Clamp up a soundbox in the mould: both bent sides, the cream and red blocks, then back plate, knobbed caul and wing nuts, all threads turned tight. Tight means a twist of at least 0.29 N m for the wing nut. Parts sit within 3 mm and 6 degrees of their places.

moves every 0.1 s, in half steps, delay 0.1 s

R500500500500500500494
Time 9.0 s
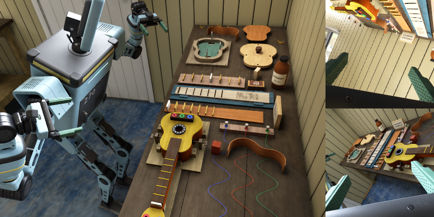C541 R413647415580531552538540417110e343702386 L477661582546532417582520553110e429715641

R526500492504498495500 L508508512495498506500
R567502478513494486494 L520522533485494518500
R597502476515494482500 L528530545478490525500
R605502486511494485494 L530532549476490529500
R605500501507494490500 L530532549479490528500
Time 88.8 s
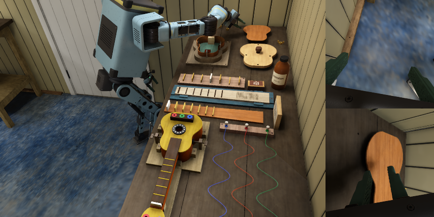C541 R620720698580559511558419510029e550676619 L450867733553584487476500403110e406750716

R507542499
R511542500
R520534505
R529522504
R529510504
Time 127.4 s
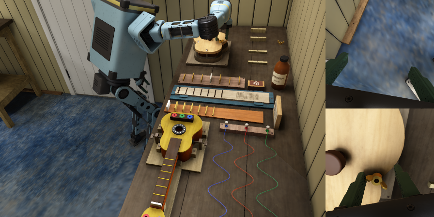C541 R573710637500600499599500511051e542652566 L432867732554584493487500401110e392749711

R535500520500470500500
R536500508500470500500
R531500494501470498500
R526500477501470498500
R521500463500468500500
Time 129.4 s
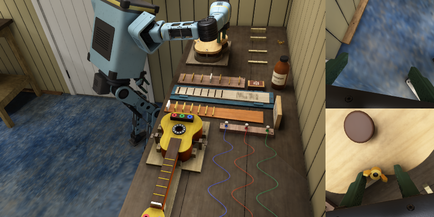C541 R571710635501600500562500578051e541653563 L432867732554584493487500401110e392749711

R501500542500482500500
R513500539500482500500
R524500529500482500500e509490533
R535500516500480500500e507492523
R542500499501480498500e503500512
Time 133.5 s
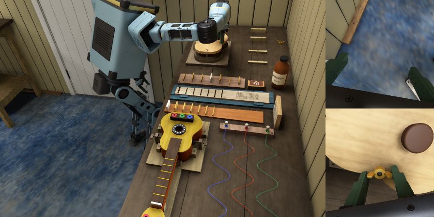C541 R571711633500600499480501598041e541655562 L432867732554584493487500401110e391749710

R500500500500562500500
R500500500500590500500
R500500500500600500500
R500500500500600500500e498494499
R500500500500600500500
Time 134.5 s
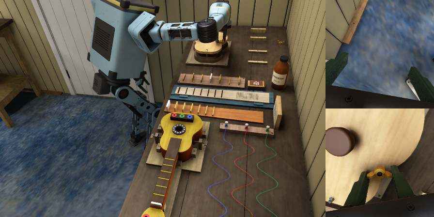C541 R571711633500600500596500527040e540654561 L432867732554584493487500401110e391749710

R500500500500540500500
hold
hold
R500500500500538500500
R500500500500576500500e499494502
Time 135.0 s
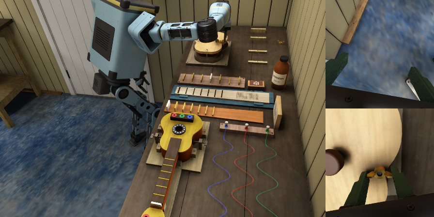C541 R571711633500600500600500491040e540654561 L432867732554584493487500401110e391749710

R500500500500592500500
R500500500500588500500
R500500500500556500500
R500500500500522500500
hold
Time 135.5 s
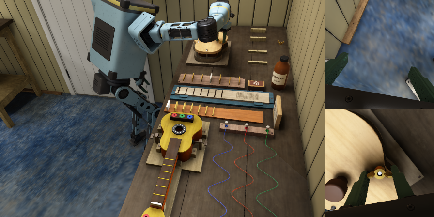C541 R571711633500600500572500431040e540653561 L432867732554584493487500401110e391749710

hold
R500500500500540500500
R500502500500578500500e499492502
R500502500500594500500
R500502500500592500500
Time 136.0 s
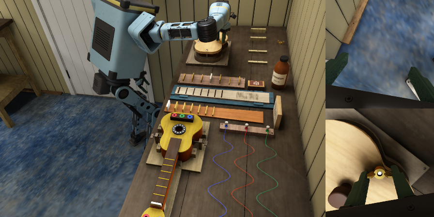C541 R571711633500600500550500413041e540653562 L432867732554584493487500401110e391749710

R500500500500560500500
R500500500500524500500
hold
hold
R500500500500502500514
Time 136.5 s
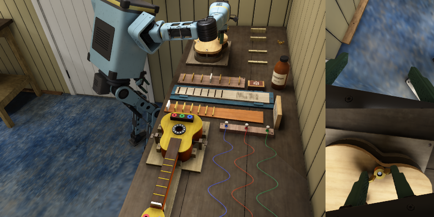C541 R571711633501600500509500400040e540653561 L432867732554584493487500401110e391749710

hold
hold
hold
hold
hold
R503462503502486495500
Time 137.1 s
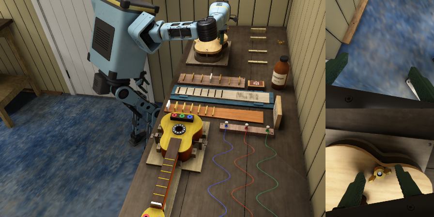C541 R571711633501600500508500400054e540653561 L432867732554584493487500401110e391749710

R506424511507472490497
R509422528510466487500
R516444547510466487497e505474522
R526472573508466486500e515474544
R531492595508466486496e522480563
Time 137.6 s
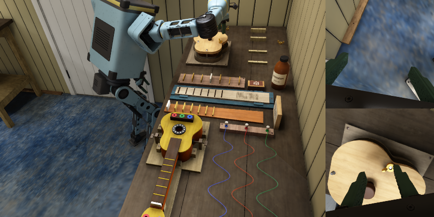C541 R574695641509599508534505406048e540649563 L432867732554584493487500401110e391749710

R534506605508468486500e524488572
R535508608510468487496e523492576
R535508608510468487500
R535508608510468487497
R534512610511470485500
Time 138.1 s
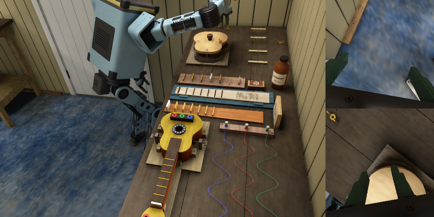C541 R582697669517597520561506421037e546645583 L432867732554584493487500401110e391750709

R534510610511470485496
R533510607510468487500
R534510610510468487496
R534510610511468485500
R533512607511468485496
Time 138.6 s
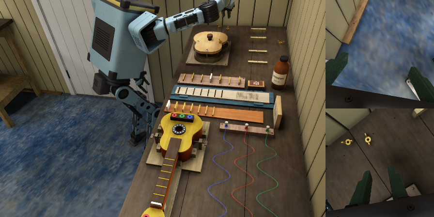C541 R591700698520592534582503443029e549649606 L432867732554584493487500401110e391750710

R530528595510470487500
R524546579509474489500
R516566551505486494500
R510582526502496496497
R505590509e497540516
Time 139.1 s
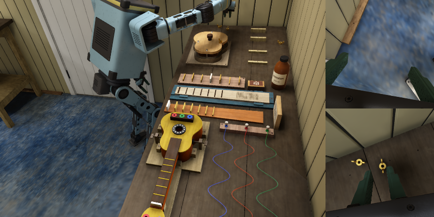C541 R597711718519588544592499462022e545659628 L432868732554584493487500401110e391750710

R502586501
R500554500
R500520500
hold
hold
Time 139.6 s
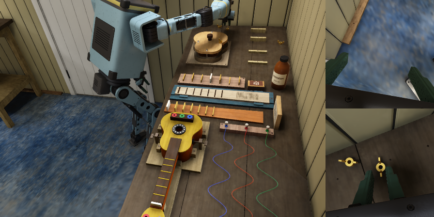C541 R597726719520588544592498462022e545667630 L432867732554584493487500401110e392749710

R500522500500510500500
R500540500500518500500
R498544499
R500528500500504500500
R500516500
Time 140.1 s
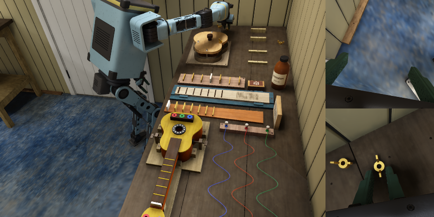C541 R597733719523588542589498455022e545669631 L432867732554584493487500401110e392749710

R500506500
hold
R500500500500500500477
hold
hold
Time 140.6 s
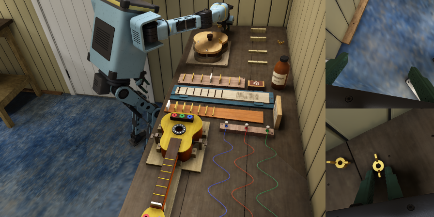C541 R597734719523588542589499454013e544671631 L432867732554584493487500401110e392749710

hold
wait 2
R500458500
R498416499
R499394497
R499402497
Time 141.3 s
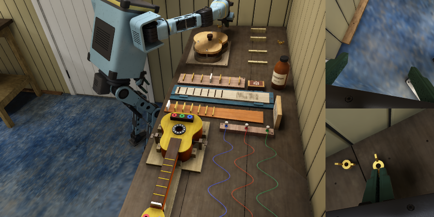C541 R597725719523588542589498454002e545666630 L432867732554584493487500401110e392749710

R497402497
R493406492500498500500
R484422477500490500500
R474442460500480500500
R465466442500472500500
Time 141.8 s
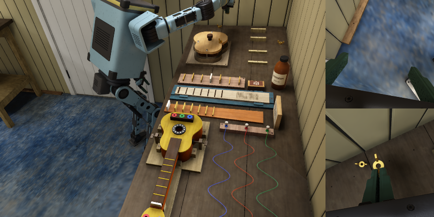C541 R595700717522588543590498457002e546654625 L432867732554584493487500401110e392749710

R456486432499466502500e516488411
R452498428499462502500
R451500425497462501500
R450502422497462501500
R450500422499462502500
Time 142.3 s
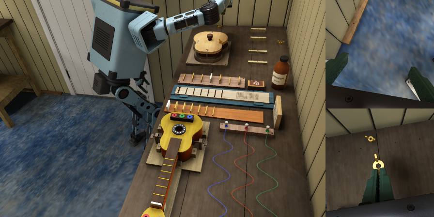C541 R584695699509588547599498486002e549651602 L432867732554584493487500401110e392749711

R448502421499462502500
R450504422497462501500
R450504420497462501500
R451504423499462502500e485508432
R459516435499468502500
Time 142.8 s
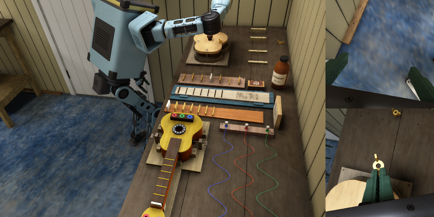C541 R570695678492589546598498520002e548655581 L432867732554584493487500401110e392749711

R471526454497478501500
R485520476497488501500
hold
R498500499
hold
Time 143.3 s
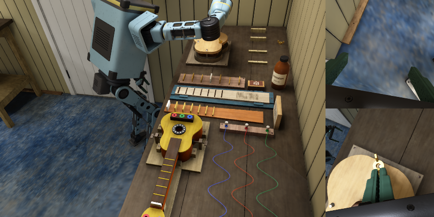C541 R564699667484589543593499537002e545657572 L432867732554584493487500401110e392749711

R500504500
R500520500502500501500
R500536500
R500538500
R500530500
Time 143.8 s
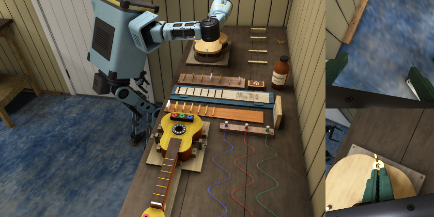C541 R564703667483589543593499537002e545659571 L432867732554584493487500401110e392749711

R500524500
R500518500
R500510500
R500506500
hold
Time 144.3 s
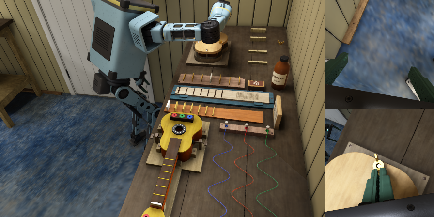C541 R564708667484589543593499537002e545661571 L432867732554584493487500401110e392749711

hold
R500506500500500500540
R500506500500500500540
R500506500498498499540
R500500500500498500534
R500498500500500500500
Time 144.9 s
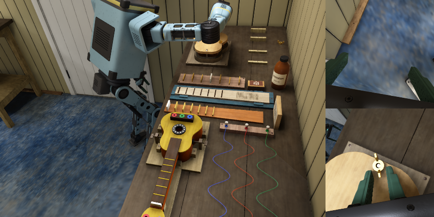C541 R564709667483589543593499537031e545661571 L432867732554584493487500401110e392749711

hold
hold
hold
R498502504493500497500
R496504509479500493500
R493504515470500489500
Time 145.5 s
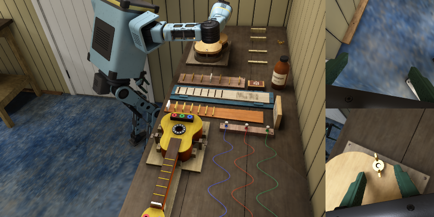C541 R564709667484590541593499537051e546661572 L432867732554584493487500401110e392749711

R494504517466500487500e514468561
R498504519466502487500
R502502525465502486500
R507500534468500488500
R512498541474500490500
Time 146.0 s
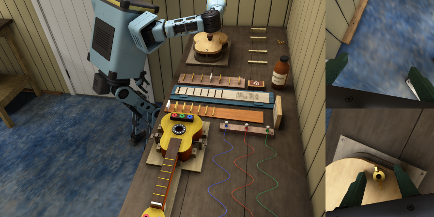C541 R563710672495599513593500537051e549653590 L432867732554584493487500401110e391749710

R520498538484500493500
R531500527
R540502509500498500500
R543500493
R539500476500498500500
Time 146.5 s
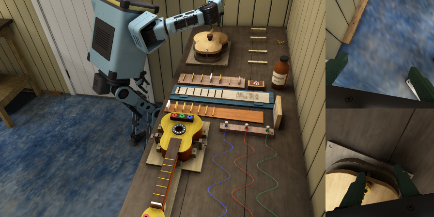C541 R569710680500600500593500537051e549652605 L432867732554584493487500401110e391749710

R530502459
R516502450501498498500
R501502450
R482500461500496500500e497492457
R466500474
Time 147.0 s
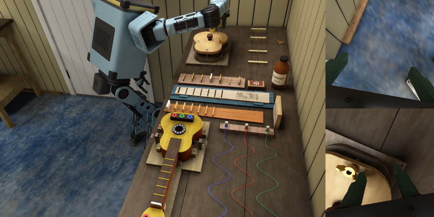C541 R575710670500600500592499539050e549653597 L432867732554584493487500401110e391749710

R459500488
R456500504500498500500
R461500524
R468500542499498502500
R481500551499498502500
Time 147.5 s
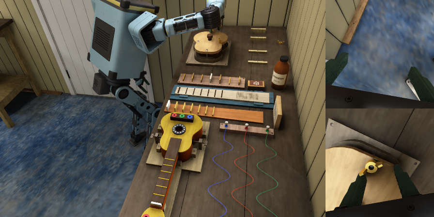C541 R566710669501600500591499541050e549651593 L432867732554584493487500401110e391749710

R497500549500498500500
R517500541500498500500
R532500530
R540500514
R543500497501498498500
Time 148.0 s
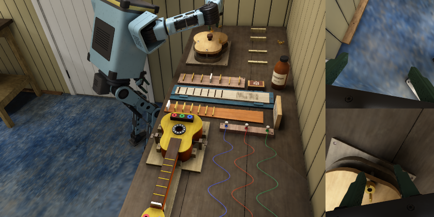C541 R566710680500600500591500542051e549652605 L432867732554584493487500401110e391749710

R539502478
R532502459500498500500
R523502460
R513500477
hold
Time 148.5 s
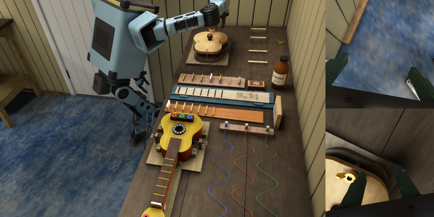C541 R575710674500600500590500543051e550653601 L432867732554584493487500401110e391749710

hold
hold
R495500482e498492479
R487502466500498500500
R474502464
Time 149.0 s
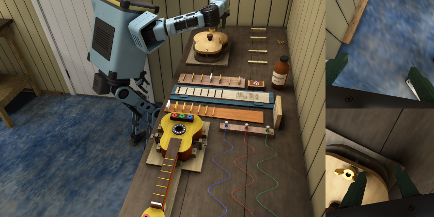C541 R575710672500600500590500544050e549652599 L432868732554584493487500401110e391749710

R465500475500498500500
R459500494
R457500511500498500500
R464500532
R472500547499498502500
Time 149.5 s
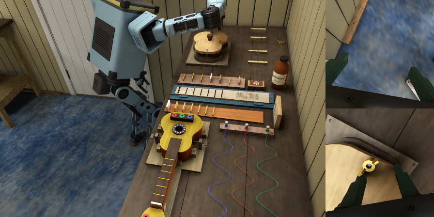C541 R567710668501600500589499545050e549652593 L432867732554584493487500401110e391749710

R486500551499498502500
R504500546500498500500
R524500535
R537500525
R542500508500498500500
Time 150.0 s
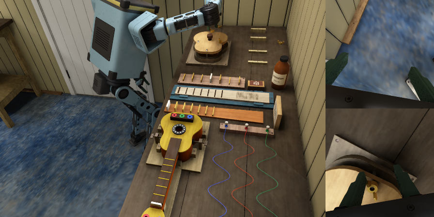C541 R565710679500600500588500547051e549652604 L432867732554584493487500401110e391749710

R542500490e500498500
R538500469500498500500e499496478
R530500454
R513500451501498498500
R496502454
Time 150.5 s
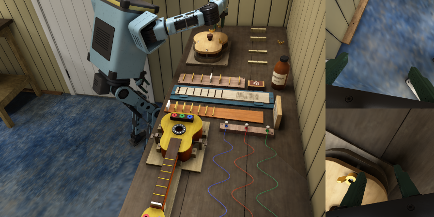C541 R575710676500600500588500548051e549652602 L432867732554584493487500401110e391749710

R477502463500498500500
R465500475
R459500493500498500500
R456500509500496500500
R461500528
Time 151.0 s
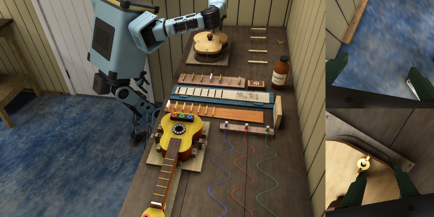C541 R569711668501600500587499549050e549652593 L432867732554584493487500401110e391749710

R469500545
R484502550499498502500
R503500547
R522500539500498500500
R534500526
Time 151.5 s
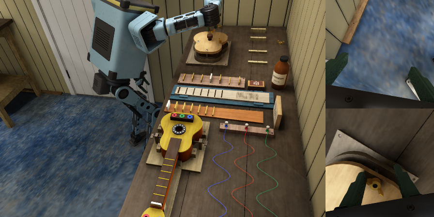C541 R563711678500600500586500551051e549652602 L432867732554584493487500401110e391749710

R540500509e499498517
R543500493500498500500e498496504
R539500472
R533502456501498498500
R518502451501498498500
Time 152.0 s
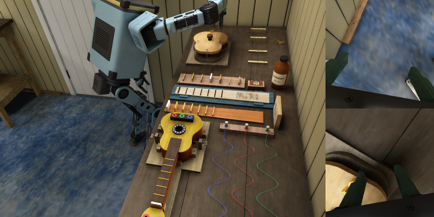C541 R573711679500600499585500552051e549652605 L432867732554584493487500401110e391749710

R499500453500498500500
R479500464
R466500474500498500500
R458500490
R455500506500496500500
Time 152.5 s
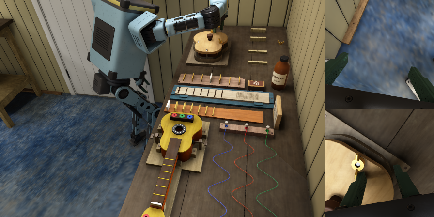C541 R571711668501600500584499554050e549653594 L432867732554584493487500401110e391749710

R459500528
R467500544
R482500549499498502500
R499500546
R520500538
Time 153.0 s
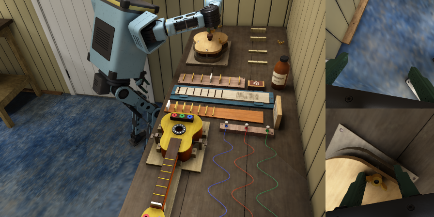C541 R562711676500600500583500556051e549652599 L432867732554584493487500401110e391749710

R533500528e498496534
R546500514
R552500506
R546502501
R535502496
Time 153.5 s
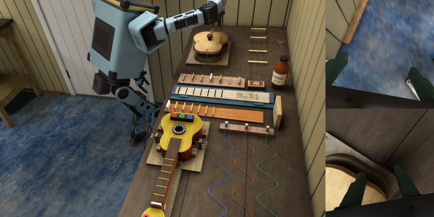C541 R572711682500600500583500556051e549652608 L432867732554584493487500401110e391749710

R526500468
R517500438
R489500427
R456500436
R435500475
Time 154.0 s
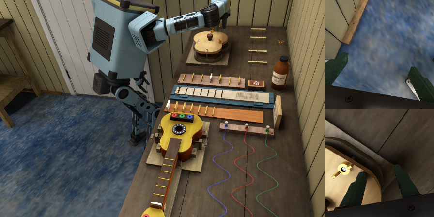C541 R576711671500600500583500556051e550653599 L432867732554584493487500401110e391749710

R429500512500502500500e498488495
R448500523500514500500
R473500512499526502500
R490500502499520502500
R497500501500508500500
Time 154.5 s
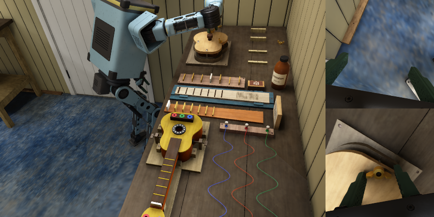C541 R563711670500600500588499547051e549651594 L432868732554584493487500401110e391749710

hold
hold
R500500500500500500480
hold
hold
